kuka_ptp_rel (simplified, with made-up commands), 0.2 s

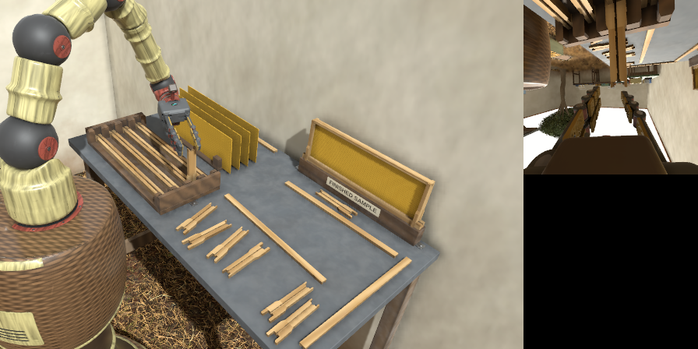R joints 11 26 34 91 -45 93 -21, 364 -265 200, -76 -57 -29, 60 -80 0, 43. Torso joints 268. Base. Camera -699 -638 895, 81 11 -58, 19 -98 8

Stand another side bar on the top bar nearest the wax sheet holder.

PTP_REL {A1 8.83, A2 -4.54, A3 -0.13, A4 2.21, A5 4.57, A6 -7.37, A7 -1.85}
